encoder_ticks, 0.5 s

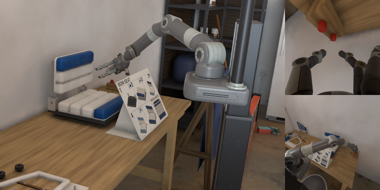R joints 56 70 15 59 -31 6 -78, 681 -673 123, 55 -50 -67, 68 73 2, 39, tips 0 -32 175, 30 123 158, 0 30 178, -30 125 157. Torso joints 789. Base. Camera 137 1715 679, 13 -95 -28, -99 -15 7
2689,2843,2219,2715,1700,2120,1161,39,0,-32,175,30,123,158,0,30,178,-30,125,157,789,0,0,2048

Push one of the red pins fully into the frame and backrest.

2689,2837,2220,2718,1708,2125,1152,40,0,-33,176,30,125,157,0,31,178,-30,125,157,765,0,0,2048
